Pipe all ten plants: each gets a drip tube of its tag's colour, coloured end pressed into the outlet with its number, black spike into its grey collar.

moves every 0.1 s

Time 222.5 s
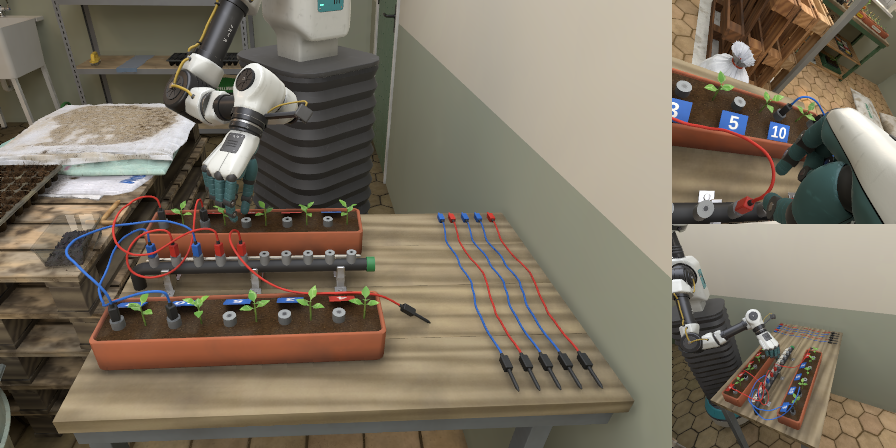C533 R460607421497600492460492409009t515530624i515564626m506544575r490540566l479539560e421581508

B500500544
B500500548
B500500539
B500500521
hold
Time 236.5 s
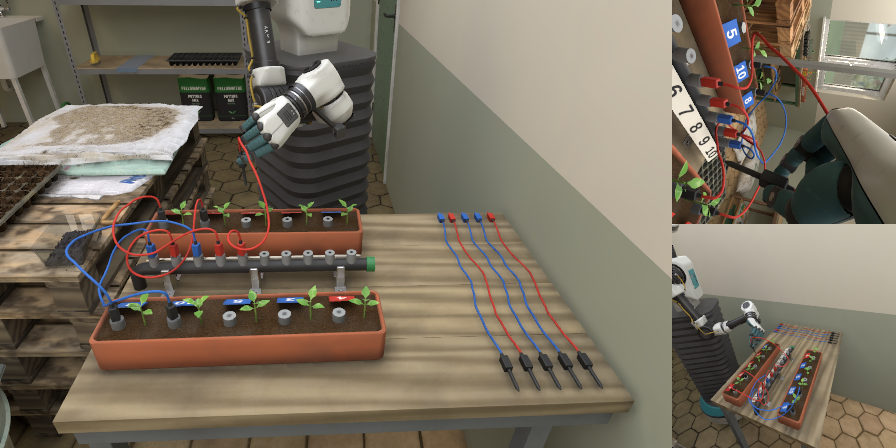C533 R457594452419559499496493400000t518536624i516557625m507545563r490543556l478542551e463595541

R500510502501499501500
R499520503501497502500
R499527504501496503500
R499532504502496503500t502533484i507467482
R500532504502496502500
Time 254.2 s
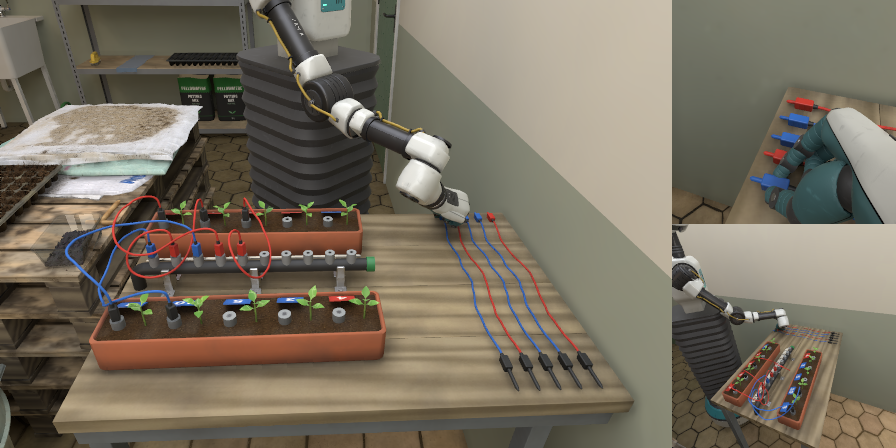C533 R569644482498582558600501503000t516536624i516557625m506544566r490540558l479540553e499581510

R499470501499501502500t502516495i503485495r500501498l500501498
R499460500498503505500t502518494i503483494m500501498r499501498
R498453499497505507500t503521492i504479491m500501498l500501499
R496449497496508508500t503524490i504476489r500501499
R492448495494510508500t503527488i505473486m500501499r500502499l500501500
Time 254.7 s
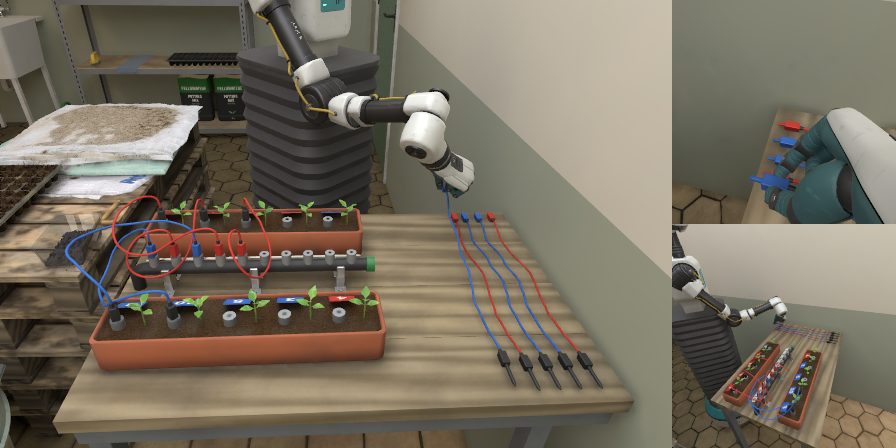C533 R568622480495584553599510493000t516536624i516557626m506545563r490542556l478541551e497585516

R489447493493512507500t504530486i506470484
R485448490492514506500t505533484i507468483
R482449487491516503500
R479451487490517500500
R477451487489518498500
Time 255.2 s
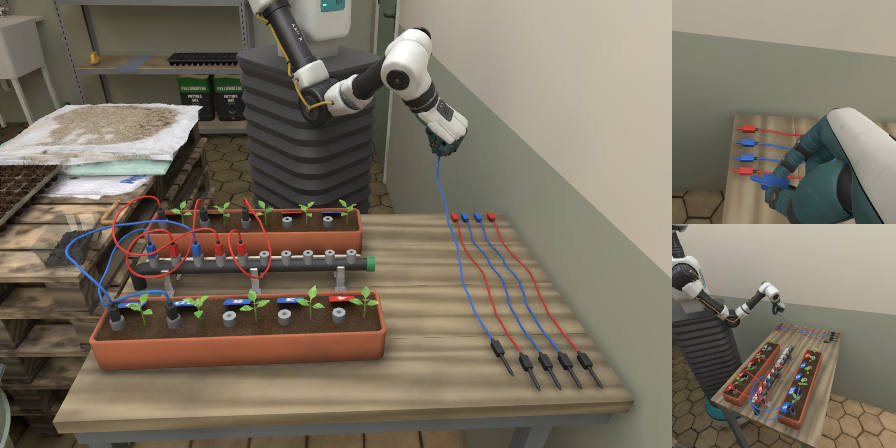C533 R559597473504592539592512464000t516536624i516557626m506545563r490543556l478542551e496587520

R475452486487518496500
R475456484486517497500
R476464482487517499500
R479474476488517504500
R482485470490517510500
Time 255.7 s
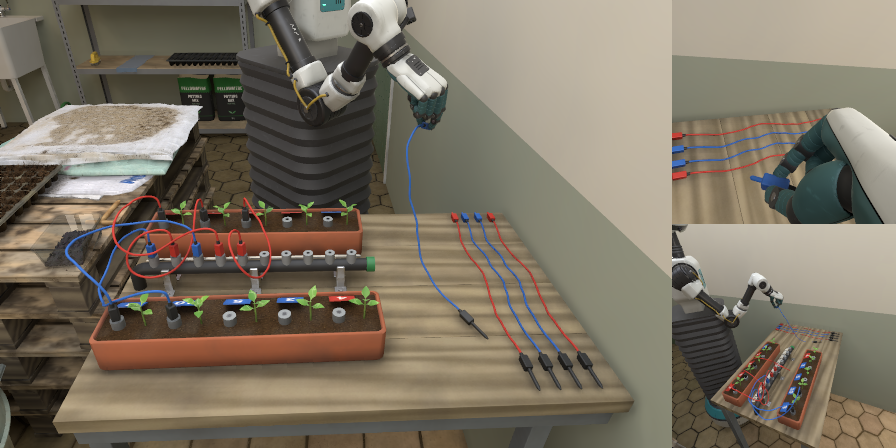C533 R547579462513598514576500436000t516536624i516557626m506545563r490543556l478542551e496587520

R484495464493517515500
R484503460496517519500
R482507456498516522500
R480509455498515523500
R476510457498515522500
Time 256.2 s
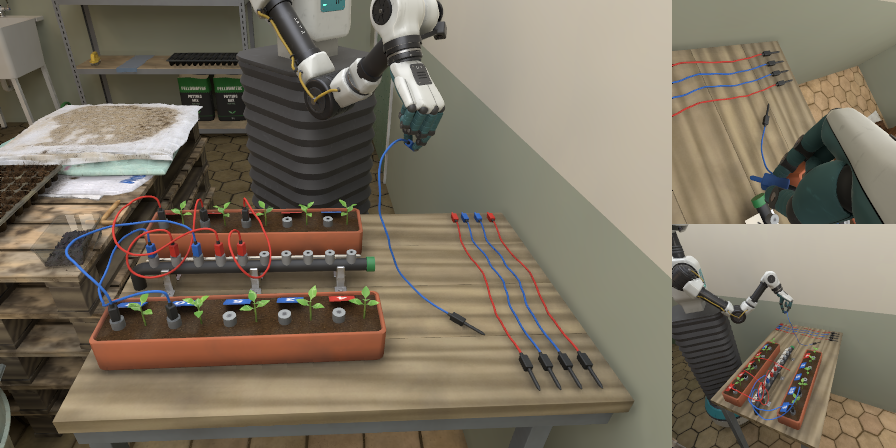C533 R537582440482598509552518416000t516536624i516557626m506545563r490543556l478542551e500579509

R471510459497515521500
R465509464497515521500
R460508470496516521500
R457508479496516521500
R454507486496516521500
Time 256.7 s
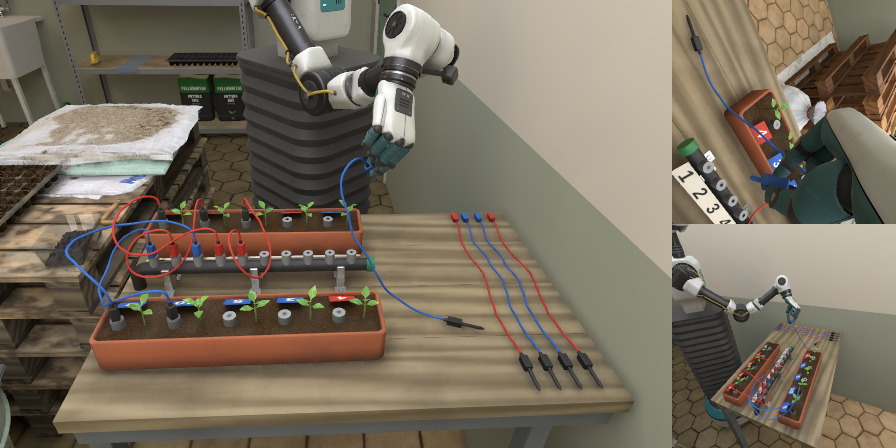C533 R516586424451586514518525405000t516536624i516557626m506545563r490543556l478542551e498574499

R451508492496516521500
R450509496495517521500t504529487i506470485
R450511498495516521500t505531485i507469483
R450515500495516521500t504528488i506472486
R452520500494516519500t503521492i504479491l500501499
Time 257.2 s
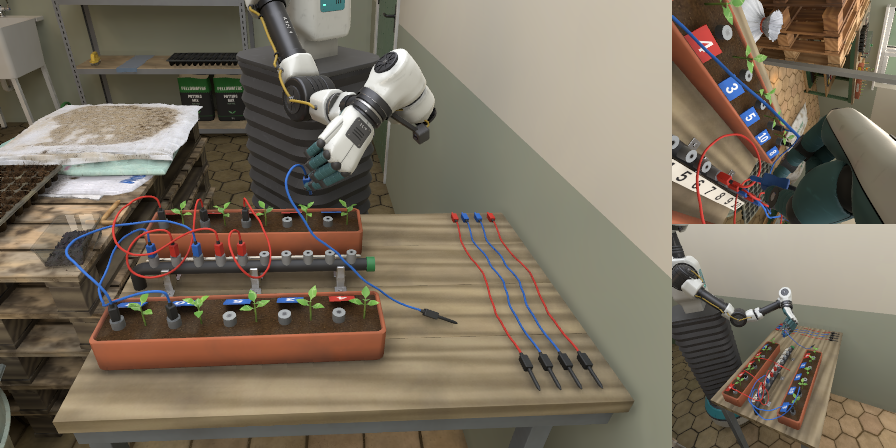C533 R489592421429565526481517403000t516536624i516557626m506545563r490543556l478542551e489577496

R456526500494516516500t503515495i503484494
R462532501495515513500
R468538502495514511500
R476540502494511508500
R484540503494508505500
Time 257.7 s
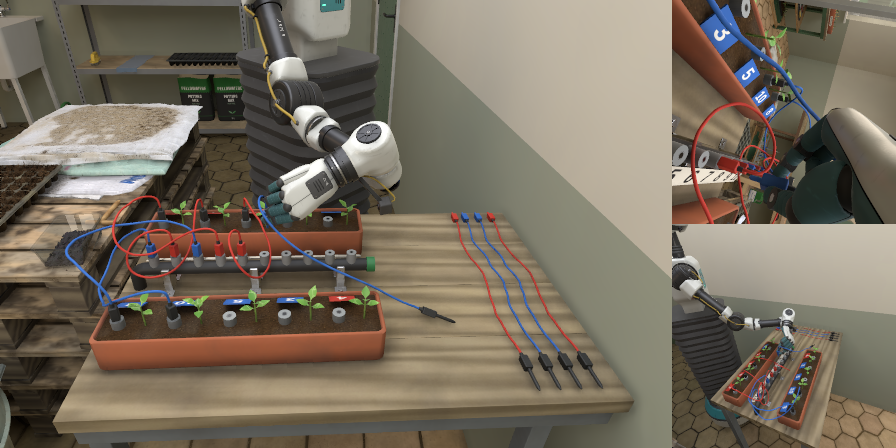C533 R472611421425554538456501410001t517535625i517557626m506545563r490543555l478543550e482580495

R491535503495505502500t502518494i503482493l501499501
R496526503497503501500
R498517502t502516494i502484493
R500509501
R500503501
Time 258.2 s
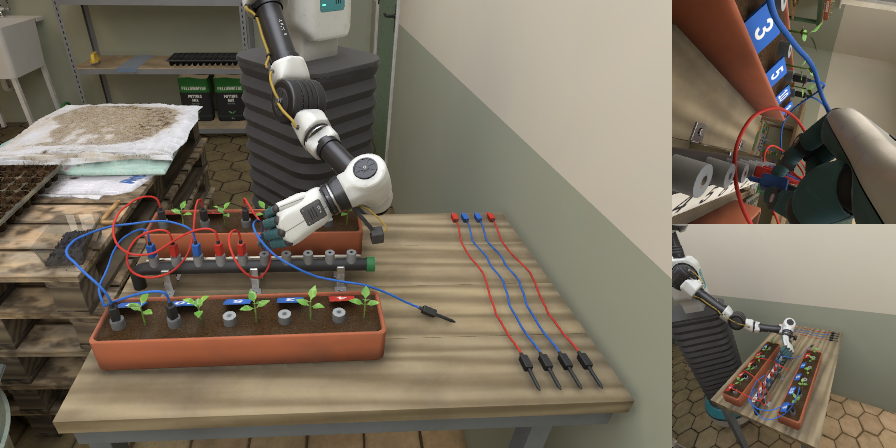C533 R470622422425554539452497412001t517535624i518557625m506545563r490543556l478542551e483579495

Ri501484494
hold
hold
hold
hold
R500497501
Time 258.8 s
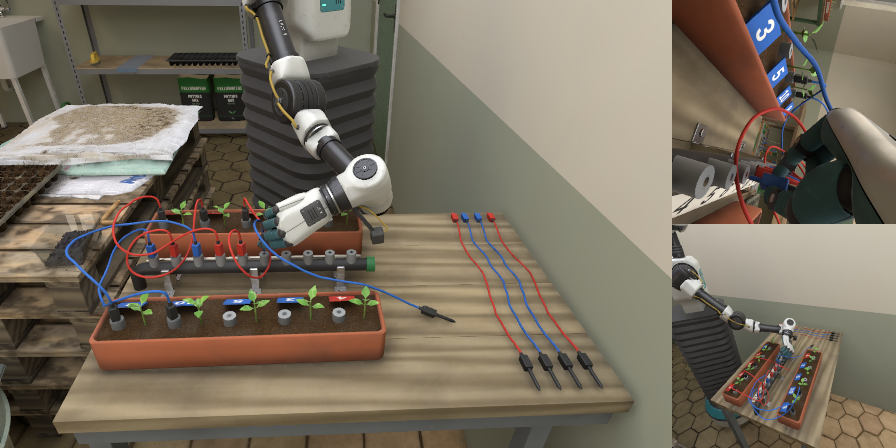C533 R470622422425554539453497412001t517535624i517558626m506545563r490543556l478542551e483579495

hold
hold
hold
R500500501
R500502501499500501500
R500503501
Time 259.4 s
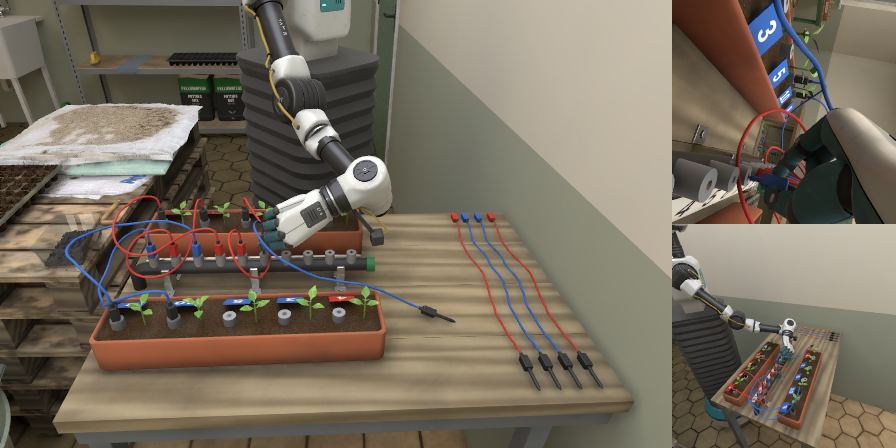C533 R470623422425554538453496412001t517535624i517558626m506545563r490543556l478542551e483578495

R501502502
hold
R500499502
hold
hold
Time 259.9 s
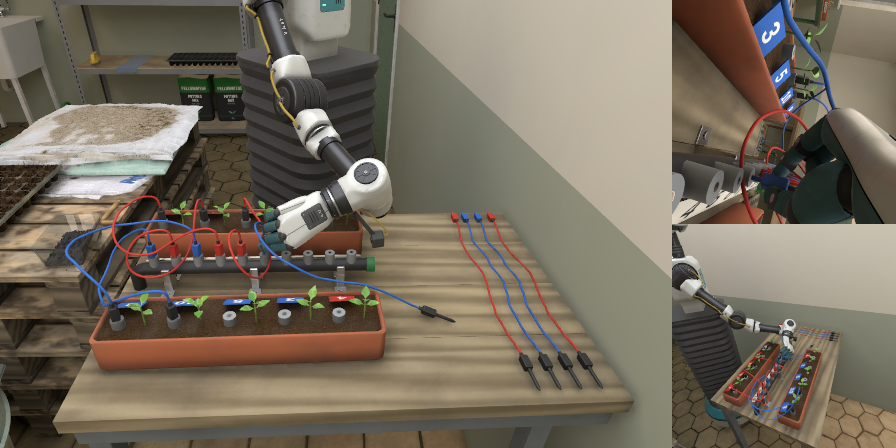C533 R470624422425554538453496412001t517535624i517558626m506545563r490543556l478542551e484578494

R500502502500497500500t503515495
R500504502500493500500
R500506504500492500500t504519494i502480492
R499507505500492500500t505522492i503477490
R500508505500492500500t506525490i505474488
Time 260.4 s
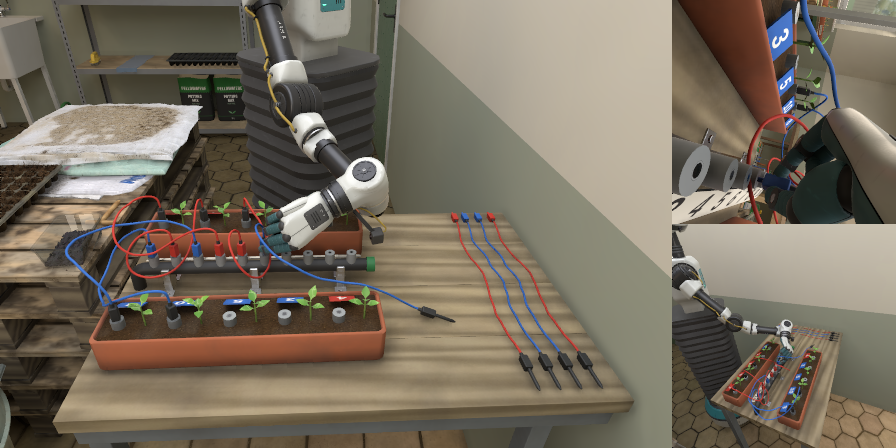C533 R470625422421554529463495407001t515536624i516558626m506545562r490543556l478542551e481582498

R500506504500492500500t506528488i506471486
R499506504t507531486i506468483
R499505504501498499500t508532485i507467482
hold
R499505503
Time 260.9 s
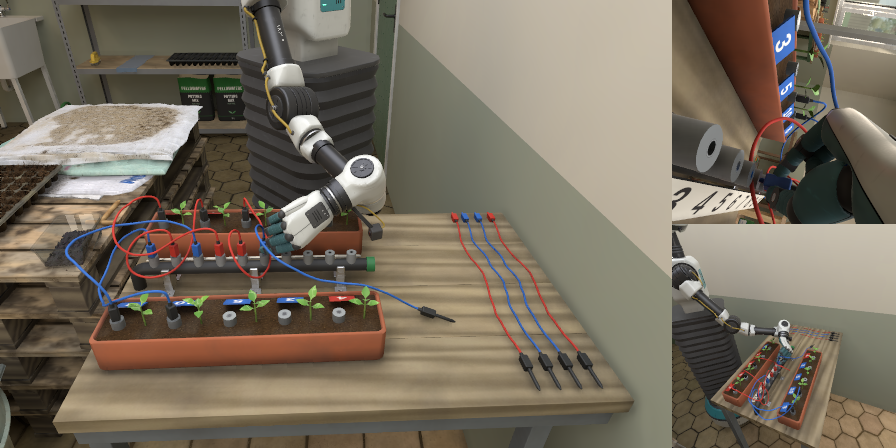C533 R470626422419554524469495405000t515537624i516558626m506545562r490543556l478542551e479585502

R499504503501500500500
R499500503500500500500
R500495502
R500495502
hold
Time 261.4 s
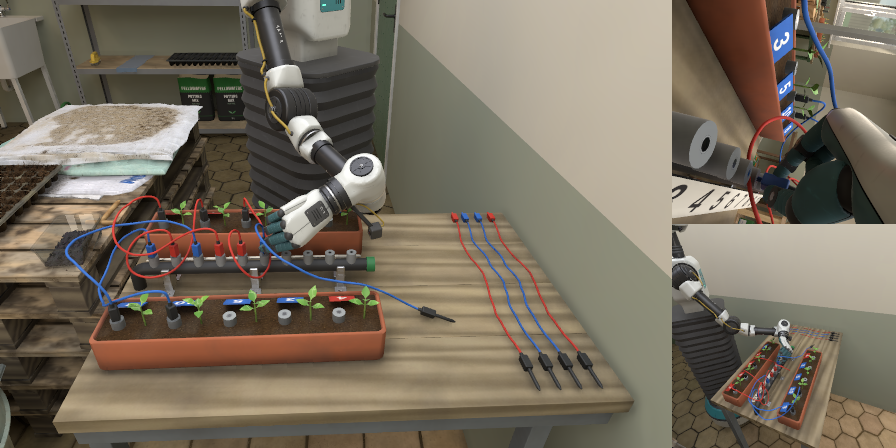C533 R470625422419554524469496405000t517536625i516557625m506545562r490543556l478542551e478586502

R501496501
hold
hold
hold
R500497502499500498500t502517494i503483493
R499497502499499495500t500501500i500500501
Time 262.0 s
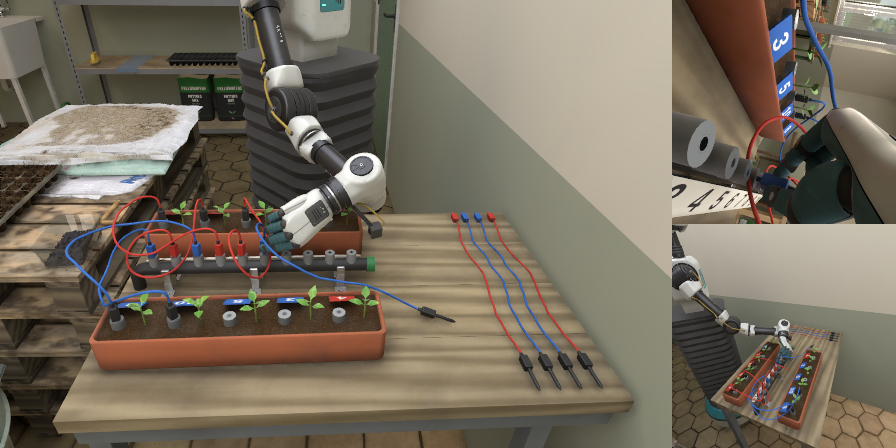C533 R470625422420555524469496405001t518536625i516557625m506545562r490543556l478542551e478586502

R498496502497498488500t500498500i500502500
R497495502495498481500t500496500i499504500
R495495503494497475500t501496500i500503499
R494494503494496472500
R493492502493495470500t499498500m500500502r500499502l500499502
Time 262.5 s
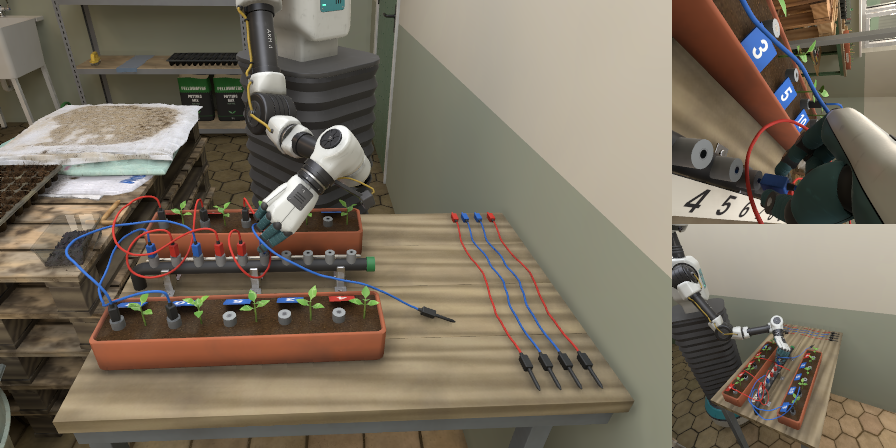C533 R469624422443580516472499404008t518531625i516562626m506545563r490543556l478542551e463591507

R493489502493495469500t498499500m500498507r500498506l500498505
R494487502493495469500t498500500m500499505l500499504
R494487502493496471500t498500500m500499507r500497507
R495489502494496475500m500501504r500498507l501499503
R497492502496497479500r500499504
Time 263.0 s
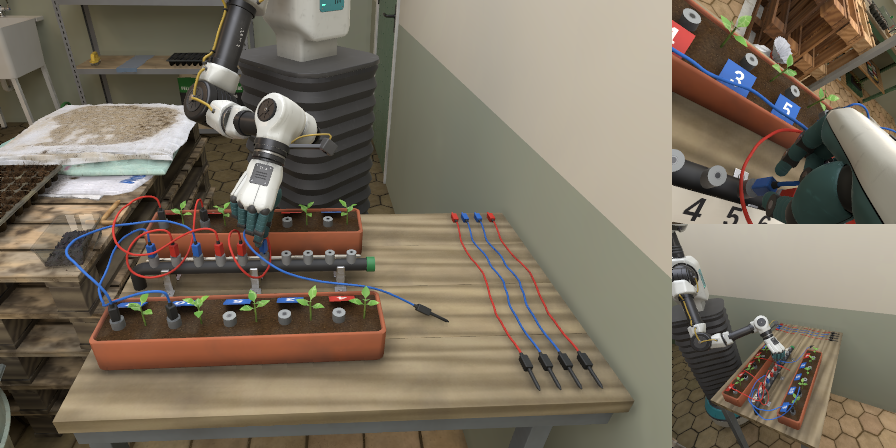C533 R468620422489599501480499402008t516530625i516563626m506544571r490539564l478540556e428585509

R500495502498498487500m500500503l501499503
R501497501m500500503r500501500
Rt500501500l500500502
Rm500500501
hold
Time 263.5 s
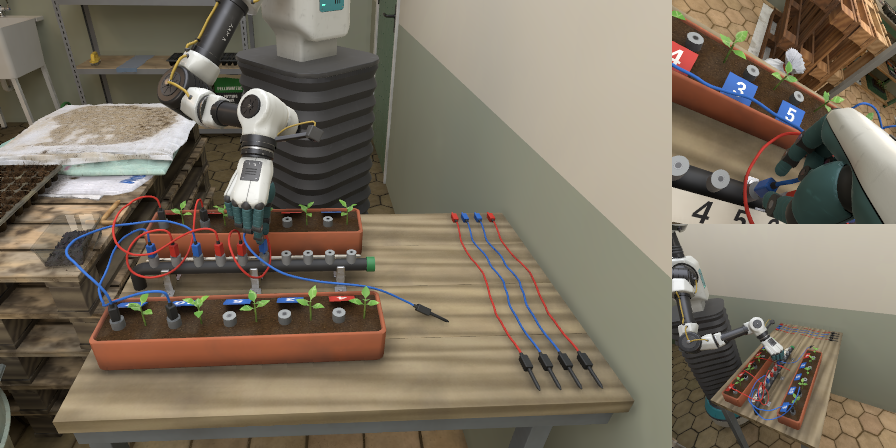C533 R468619423500600500482500402008t515531625i516563626m506544574r490540566l479539559e418579508

hold
R500499500
hold
R501499500
R501499500
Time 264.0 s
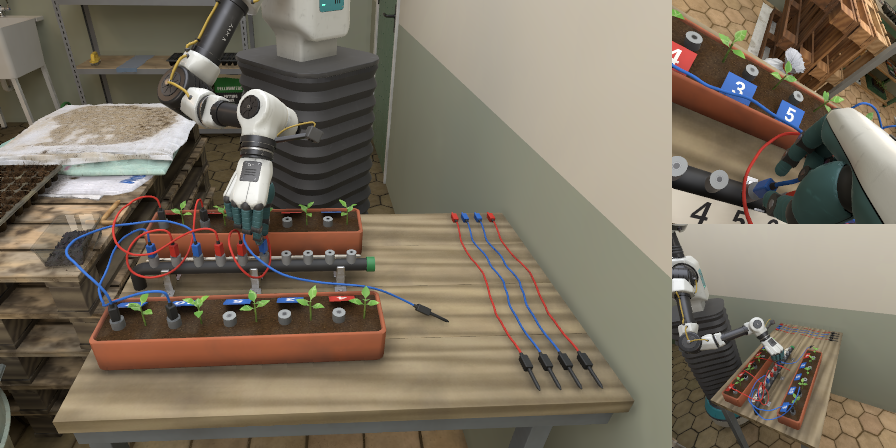C533 R468620422500600500482500402007t516531625i516563626m506544574r490540566l479539560e418579508

hold
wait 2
R501498501500505500500t499506500i500495500
R500498502500509500500
R501498502500510500500i500494500
R500499501500508500500t501506498i501494498
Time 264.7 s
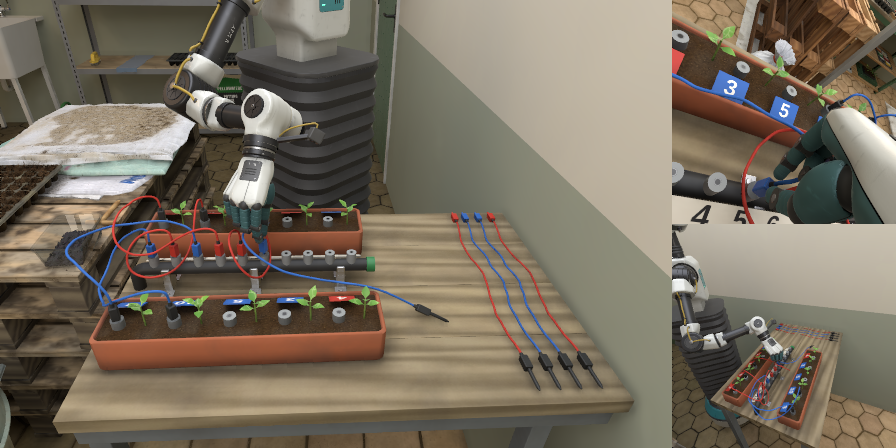C533 R468619423500600500473500404000t515537625i516558626m506544574r490540566l479539560e421581508

Rt502515495i503485495m500500498r500500498l500501498
R500500500t500501500i500499500m500499500r500501500l501500500
R501501501t500501500
R501503501t500512496i501489496m500500499r500500499l500500499
R501506501t502520492i503482492m500500497r500500497l500500497
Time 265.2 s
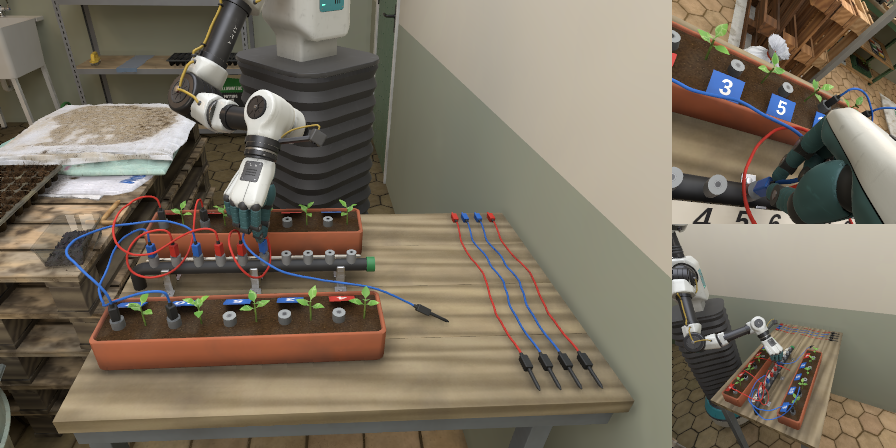C533 R468620423501600499469500405000t515539624i516555625m506543574r490541566l479539559e423582508

R502508502t501513495i502488495l501500497
R502511502t500504499i501497499m500500497r500500497l501501497
R501514502t500501500i500499500m500500497r500500497
R500516503t500504499i501496499m500500497
R499519504t500509497i501491497m500500497r500501498l500501498
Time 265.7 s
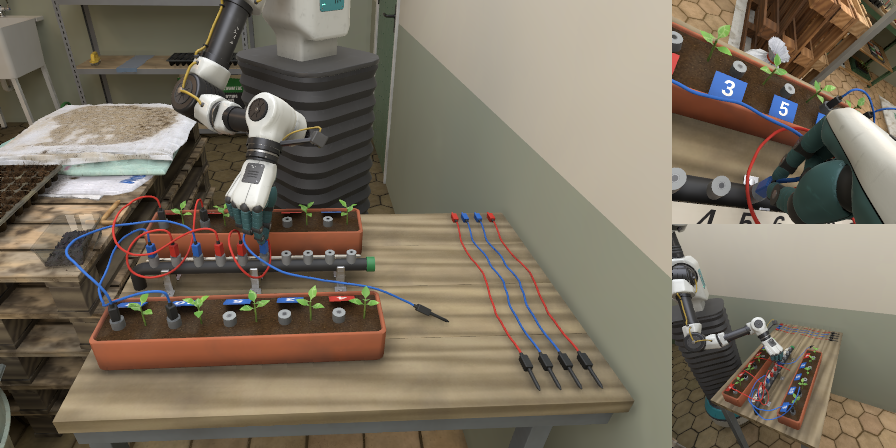C533 R468621423501600498470498405000t515539624i516555625m507544569r490540561l479540555e424583509

R499520504m500500497r500501497
R499517504m500500497l500500498
Rt501511496i502489496m500500497r499501497l500500498
Rt501513496i502488496
Rt501514495i502487495m500501498l500501499
Rt501516494i503485494m500501498r500501499l500501499
hold
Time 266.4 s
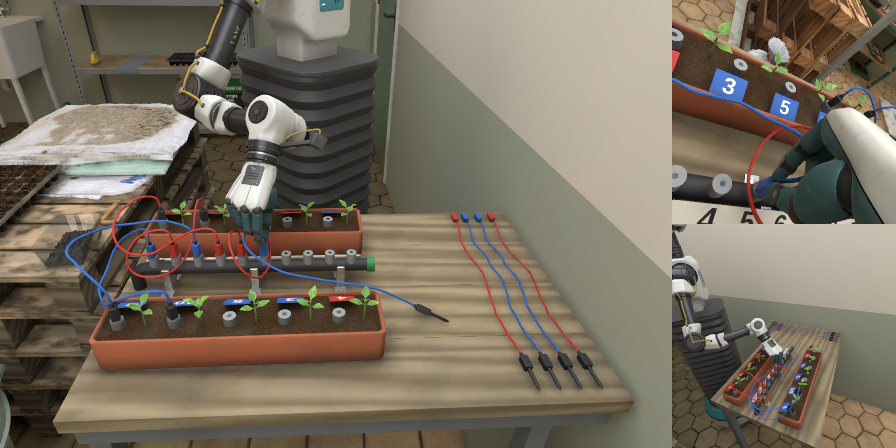C533 R468622423501600497470498405000t516540624i516555625m507545564r490542557l478542552e424584510

R499516503t501510496i502491496m500500502r500500501l501499501
R500515503t499499499i499501499m500498506r500499504l501498504
R500512503t499491501i498508501m500500507r500499506l500499505
R500507502501500500500t499490501i498509501m500500504r500499504l500499504
R500501502500500500500t499489502i498510502m500500503
